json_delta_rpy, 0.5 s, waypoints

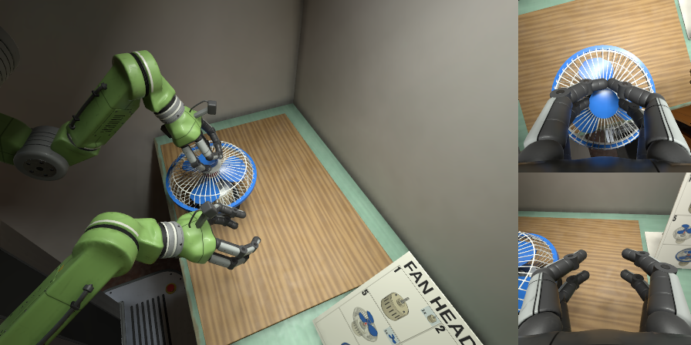R 438 -109 985, 81 9 -57, 11 -99 0, 50, tips 18 -33 147, 18 33 146, -18 33 147, -18 -33 147. L 435 108 1007, 42 -12 -90, -28 -96 0, 0, tips 18 10 141, 18 -4 139, -18 -29 147, -18 28 147. Base. Camera 375 -378 1505, 22 60 -76, 93 -36 -1

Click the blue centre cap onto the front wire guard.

{"right": {"position": {"x": 0.1, "y": 0.0, "z": 0.0}, "thumb": {"thumb_x": 0.0, "thumb_y": -0.1, "thumb_z": 0.0}, "index": {"index_x": 0.0, "index_y": 0.0, "index_z": -0.1}, "middle": {"middle_x": 0.0, "middle_y": 0.1, "middle_z": 0.0}, "ring": {"ring_x": 0.0, "ring_y": -0.1, "ring_z": 0.0}}, "left": {"position": {"x": -0.5, "y": 0.5, "z": -10.0}, "thumb": {"thumb_x": 0.1, "thumb_y": -19.3, "thumb_z": -11.2}, "index": {"index_x": 0.0, "index_y": 25.1, "index_z": -18.4}, "middle": {"middle_x": 0.0, "middle_y": 50.2, "middle_z": -27.2}, "ring": {"ring_x": 0.0, "ring_y": -50.0, "ring_z": -28.1}}}
